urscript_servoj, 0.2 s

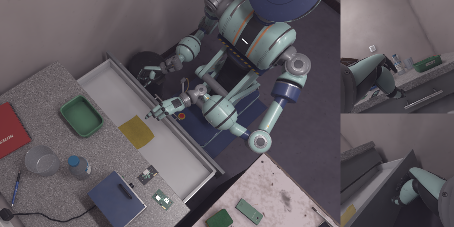R joints -24 13 -8 119 -46 -45 134, 447 -291 41, 85 22 -48, 26 -97 0, 8, tips 15 29 124, 15 62 125, 6 44 74, -10 40 66. L joints 67 23 -79 114 -11 -76 89, 607 -36 315, 69 -25 -68, -70 0 -71, 40, tips 15 -9 125, 15 -84 126, 6 -44 74, -10 -40 66. Torso joints 219. Camera 945 279 1438, -33 -22 -92, -73 67 10
servoj([-0.4186, 0.2269, -0.1368, 2.0701, -0.8103, -0.7887, 2.3350]) # right
rq_move(233) # right
set_thumb([0.015, 0.029, 0.124]) # right
set_index([0.015, 0.062, 0.125]) # right
set_middle([0.006, 0.044, 0.074]) # right
set_ring([-0.010, 0.040, 0.066]) # right
servoj([1.1633, 0.4078, -1.3801, 1.9831, -0.1853, -1.3314, 1.5548]) # left
rq_move(150) # left
set_thumb([0.015, -0.009, 0.125]) # left
set_index([0.015, -0.084, 0.126]) # left
set_middle([0.006, -0.044, 0.074]) # left
set_ring([-0.010, -0.040, 0.066]) # left
set_torso([0.219])

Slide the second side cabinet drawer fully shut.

servoj([-0.2919, 0.2300, -0.1534, 1.9880, -0.7573, -0.8097, 2.2937]) # right
rq_move(228) # right
set_thumb([0.015, 0.029, 0.125]) # right
set_index([0.015, 0.065, 0.126]) # right
set_middle([0.006, 0.044, 0.075]) # right
set_ring([-0.010, 0.040, 0.067]) # right
servoj([1.1641, 0.4076, -1.3798, 1.9824, -0.1838, -1.3311, 1.5542]) # left
rq_move(149) # left
set_middle([0.006, -0.043, 0.074]) # left
set_ring([-0.010, -0.040, 0.065]) # left
